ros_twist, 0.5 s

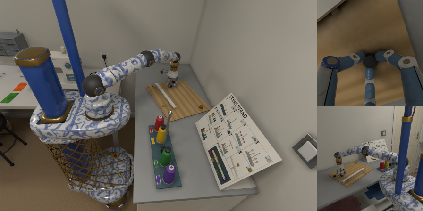R 553 421 872, -1 1 -100, 65 76 0, 24, tips 0 -19 146, 17 10 146, -18 10 146. Base. Camera 274 -671 1603, 13 74 -66, 99 -10 9

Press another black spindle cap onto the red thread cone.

twist: {linear: {x: -0.026, y: -0.080, z: 0.074}, angular: {x: 0.00, y: 0.00, z: 0.00}}
gripper: {position: 0.009}
thumb: {thumb_x: 0.000, thumb_y: 0.000, thumb_z: 0.000}
index: {index_x: 0.000, index_y: 0.000, index_z: 0.000}
middle: {middle_x: 0.000, middle_y: 0.000, middle_z: 0.000}
cmd_vel: {linear: {x: 0.000, y: 0.000}, angular: {z: 0.000}}
